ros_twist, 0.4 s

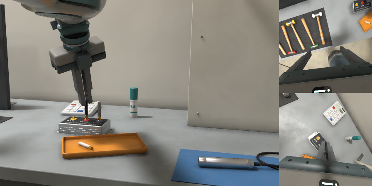R 907 -36 89, 43 10 -90, 73 -63 27, 8. L 674 261 245, 0 0 -100, 0 -100 0, 128. Camera 131 -462 280, 93 32 -19, 33 -94 2

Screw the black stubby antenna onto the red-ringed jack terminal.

right_twist: {linear: {x: 0.001, y: 0.000, z: 0.000}, angular: {x: 0.00, y: 0.00, z: 0.01}}
right_gripper: {position: 0.023}
left_twist: {linear: {x: 0.000, y: 0.000, z: 0.000}, angular: {x: 0.00, y: 0.00, z: 0.00}}
left_gripper: {position: 0.128}
